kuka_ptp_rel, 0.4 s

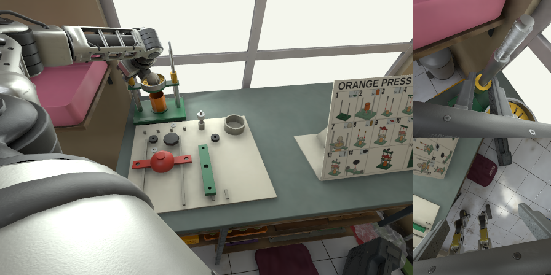R joints 124 33 -109 73 -63 99 -143, 505 -212 407, 0 0 -100, 0 -100 0, 110. L joints 75 80 -90 82 45 -84 -73, 383 667 176, -7 70 -71, 100 10 0, 21. Torso joints 467. Base. Head 41 48. Camera 99 52 539, 50 44 -74, 66 -75 0

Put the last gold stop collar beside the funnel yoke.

R: PTP_REL {A1 -0.02, A2 -0.11, A3 0.00, A4 -0.10, A5 0.01, A6 0.02, A7 0.01}
L: PTP_REL {A1 -0.94, A2 -0.44, A3 -0.39, A4 -0.71, A5 -0.03, A6 1.11, A7 0.75}
L: GRIP(0.4)
